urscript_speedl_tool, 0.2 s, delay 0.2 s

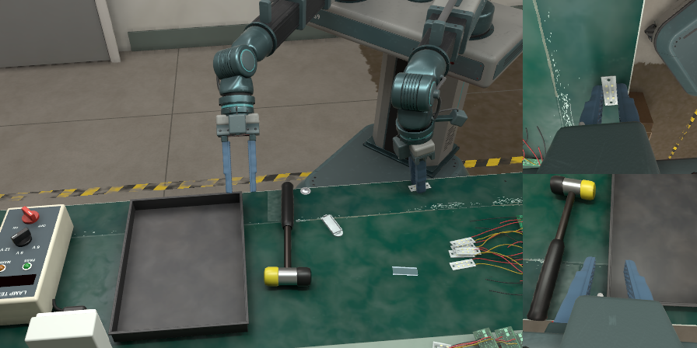R -68 713 742, 2 72 -69, -100 -1 -3, 34. L 292 775 802, 20 98 5, -21 0 98, 16. Camera 789, -3 68 74, 100 4 0

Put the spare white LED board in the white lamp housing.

speedl(in_tool([0.000, 0.000, 0.000, 0.00, 0.00, 0.00]), a=5) # right
rq_move(146) # right
speedl(in_tool([0.032, -0.011, -0.048, -0.12, -0.44, -0.35]), a=5) # left
rq_move(217) # left
